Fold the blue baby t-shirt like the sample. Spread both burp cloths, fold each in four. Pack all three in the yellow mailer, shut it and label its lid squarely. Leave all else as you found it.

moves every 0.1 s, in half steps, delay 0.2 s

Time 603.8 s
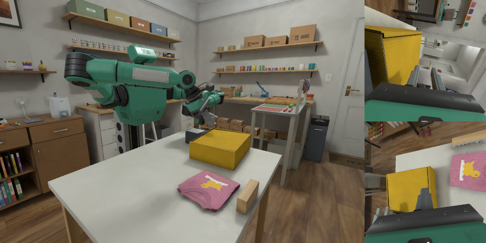C515 R533548434554584508456535418000e412491414 L552558495576520438515402487030e572536598

L500500500
hold
L500500500
hold
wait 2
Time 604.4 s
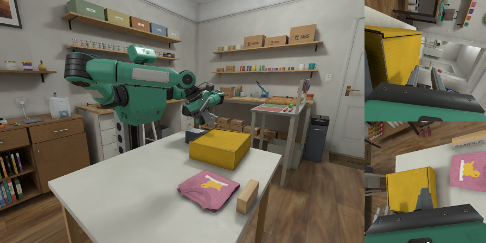C515 R533548434554584508456535418000e412491414 L552558495576520438515402487030e572536598

B497500500
B487500500
B473500499
B460499499
B450499499
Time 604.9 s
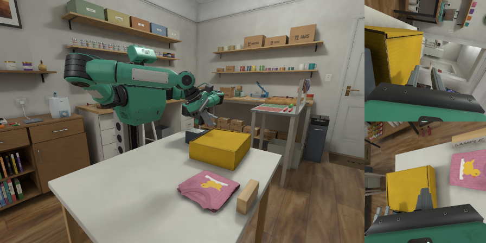C515 R531549435553584508456536418000e410491415 L551559496576520438516402487030e570536599

B442499499
B438499499
B438499499
B440499499
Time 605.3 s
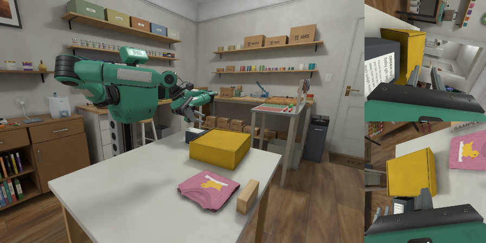C515 R515548447554584507456535418000e394491427 L535558508575520437515402487030e555536611

B446500499
B457500499
B469500499
B483499499
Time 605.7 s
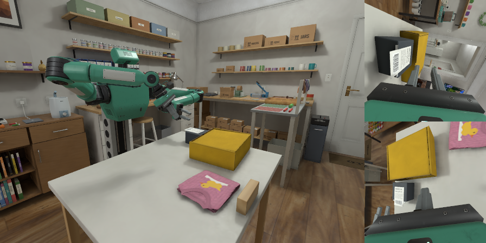C515 R493547464554584507455535418000e374491443 L513558525575520437515402487030e535536626

hold
hold
hold
hold
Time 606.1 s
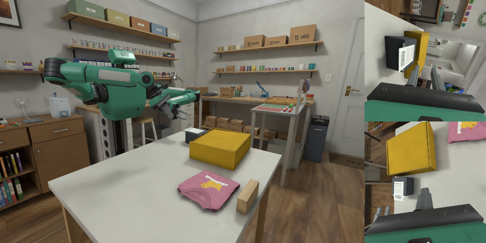C515 R488548467554584507455536418000e368491448 L508558528575520437515402487030e528536631

hold
hold
hold
hold
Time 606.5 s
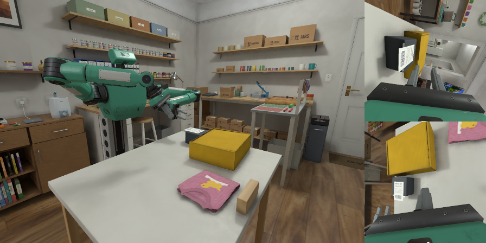C515 R488548467554584507455535418000e367491448 L508558528575520437515402487030e529536631

hold
hold
L495508504497500497500
L491520505496498495497
L490530506495498494500
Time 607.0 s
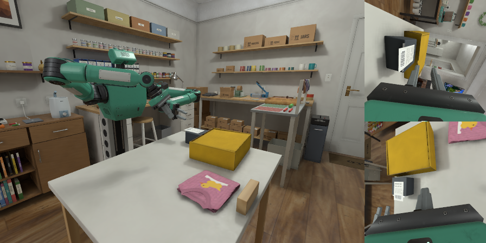C515 R488548467554584507455535418000e367491448 L508558528575520437515402487030e529536631

L490532506495498494500
L491532505495500494500
L493532504496498495500
L494528502496498495500e495518488
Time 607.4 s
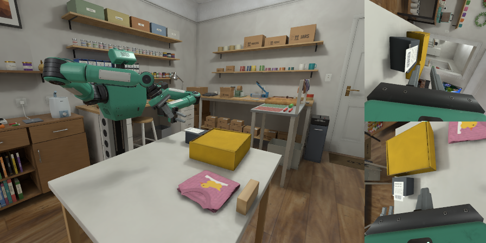C515 R488548467554584507455535418000e367491448 L507564529576515437512401491027e528541630

L496524501495500494500
L497522500495502494497
L498524501496500495500
L498522501496500495500
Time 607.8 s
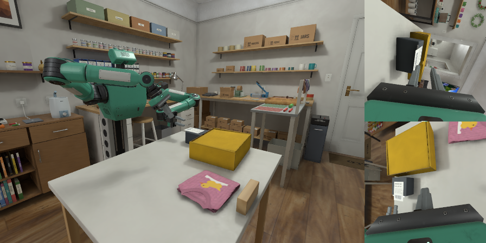C515 R488548467554584507455535418000e367491448 L506570529577510437508400494027e527545628

L499520498498500494500
L499518498498500494500
L498516501496500495500
L498512501495500494500
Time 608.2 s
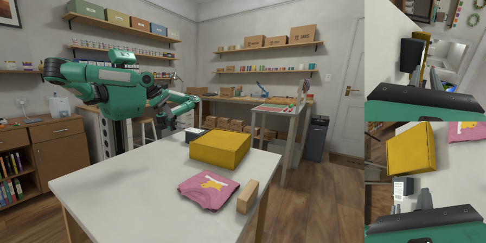C515 R488548467554584507455535418000e367491448 L506575529578505437504400496024e526549627

L500508500496500495500
L500504500497500497500
hold
hold
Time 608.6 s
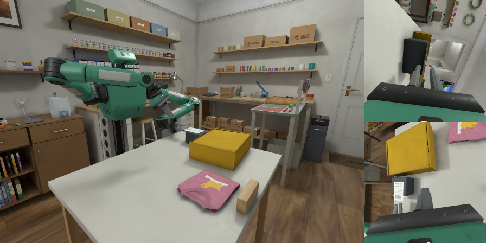C515 R488548467554584507455535418000e367491448 L506578529578501437500400499024e525552627

hold
L503498500
L509498495500500500497e500492494
L513500491
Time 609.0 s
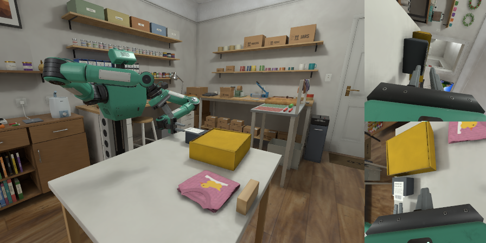C515 R488548467554584507455535418000e367491448 L506579528578500437500400500024e525552627

L515500490
L515498490
L518498490500500500496
L516498491
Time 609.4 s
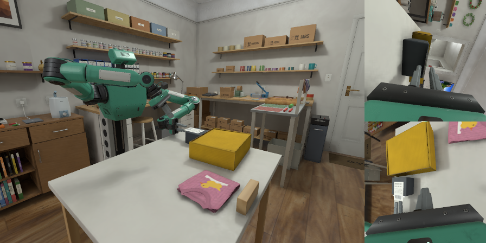C515 R488548467554584507455535418000e367491448 L509579526578500437500400500021e525551627

L513500491
L509500495
L505500496
L502498499
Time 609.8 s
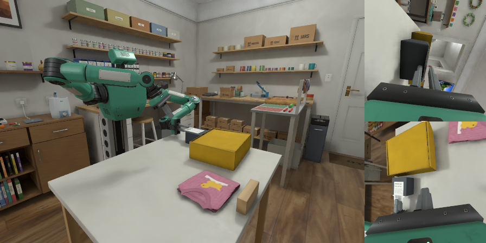C515 R488548467554584507455535418000e367491448 L512579524578500437500400500017e526550627

hold
hold
L500498503500500500496
hold
hold
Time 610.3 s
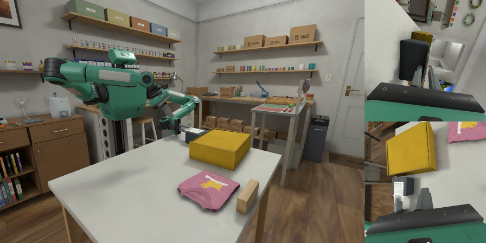C515 R488548467554584507455535418000e367491448 L513579524578500437500400500017e526550627

hold
L498498501500500500496
hold
hold
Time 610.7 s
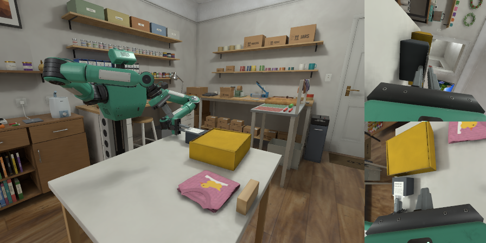C515 R488548467554584507455535418000e367491448 L513579524578500437500400500008e526550627

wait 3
L498498501500500500503
L498498501500500500503
L498498501499500498496
hold
hold
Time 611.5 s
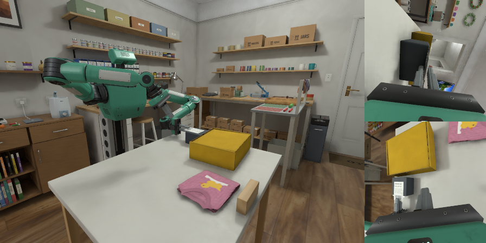C515 R488548467554584507455535418000e367491448 L513579524578500437500400499011e526550627

hold
L498498501500500500495
hold
hold
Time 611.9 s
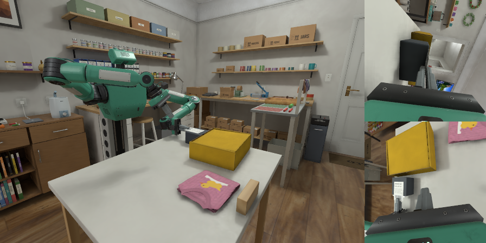C515 R488548467554584507455535418000e367491448 L513579524578499437499400500005e526550627

L498502501501500502500
hold
hold
L498500501503500503500
L498498501505500506500
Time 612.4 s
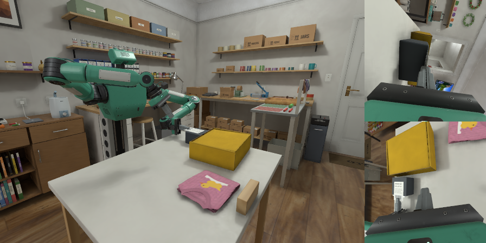C515 R488548467554584507455535418000e367491448 L513578524578499437500400501000e526550627

L498494501505500506500
L498492501505500506500e504484499
L498488501505500506500
L498488501505500506500
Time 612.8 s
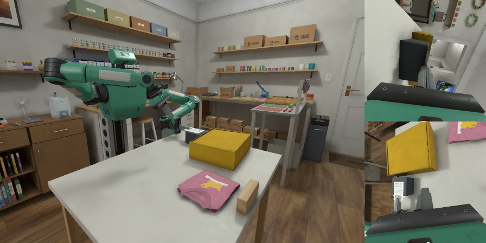C515 R488548467554584507455535418000e367491448 L513578524578503437503400498000e526550627

L498488501505500506500
L498488501505500506500
L500488500504500505500
L500486500504500505500
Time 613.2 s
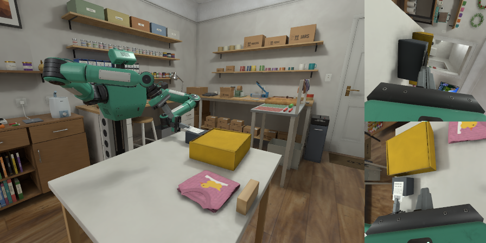C515 R488548467554584507455535418000e367491448 L513576524577509437507400494000e527546627

L498484501504500505500
L497482503
L498480501501500502500
L498478501501500502500
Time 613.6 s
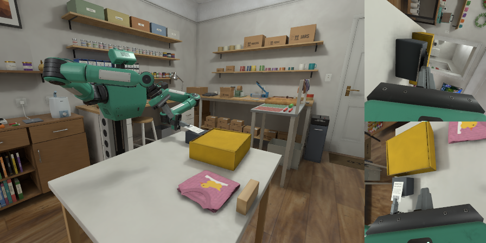C515 R488548467554584507455535418000e367491448 L513574524577514438511401491000e527544628

L498480501501500502500
L500486503501500502500
hold
L498496501
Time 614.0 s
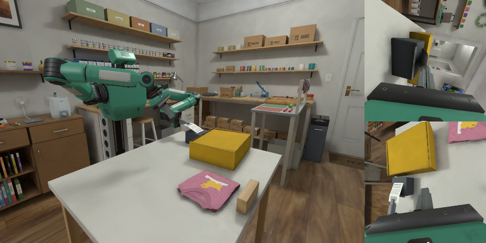C515 R488548467554584507455535418000e367491448 L513570524577516438512401490000e527542628

hold
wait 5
L497496503
hold
L500498503
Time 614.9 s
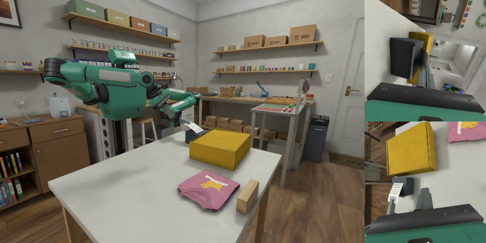C515 R488548467554584507455535418000e367491448 L513569524577516438513401490000e528542629

hold
L500494500
L500486500
L502478499e503480497
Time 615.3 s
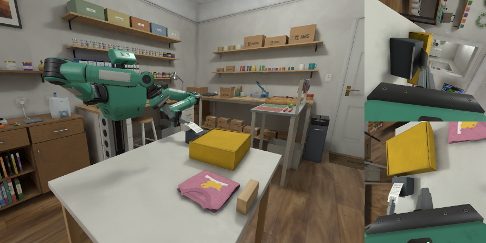C515 R488548467554584507455535418000e367491448 L513569524577516438513401490000e528542629

L502472499e504476499
L503468497e503482500
L506468498
L506468498
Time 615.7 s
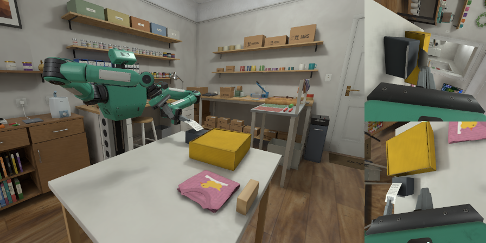C515 R488548467554584507455535418000e367491448 L513564523577516438513401490000e528538628

L503470497
L502472496
L502474493501498502500
L501472489
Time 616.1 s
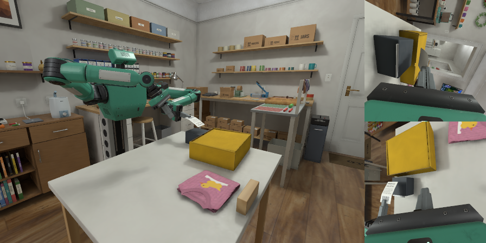C515 R488548467554584507455535418000e367491448 L515559522577516438513401490000e528535629

L500472484501498502500
L498474483501498502500
L497474481
L496476480500498500500e496482471
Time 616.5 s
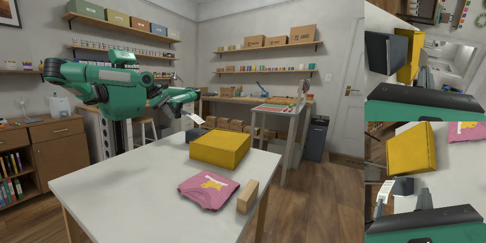C515 R488548467554584507455535418000e367491448 L515553520577518439514402489000e528533627

L497478481500496500500
L494482484501496502500
L495486488
L496488493
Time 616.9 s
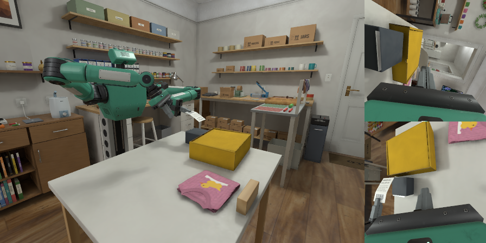C515 R488548467554584507455535418000e367491448 L515548515579519441515402488000e528529621

L499494498500498500500
hold
hold
L500498503
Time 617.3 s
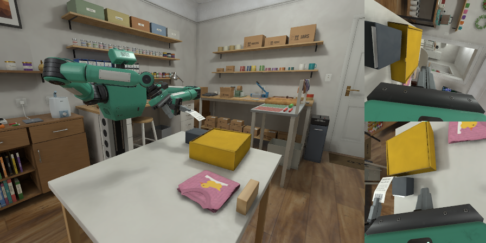C515 R488548467554584507455535418000e367491448 L514547514579520442516402488000e527529618

hold
hold
L500498503
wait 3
B503500500
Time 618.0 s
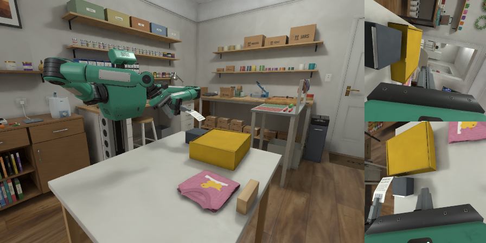C515 R488548467554584507455536418000e367491448 L514547514579520442516402488000e528529618

B510500500
B521500500
B532499501
B542499501
B549499501
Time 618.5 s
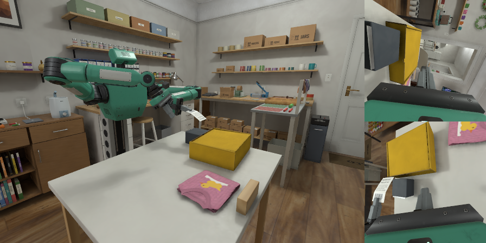C515 R490547466554584507455535418000e371491446 L516546512579519442515402488000e531529616

B552500501
B553499501
B550499501
B545499501
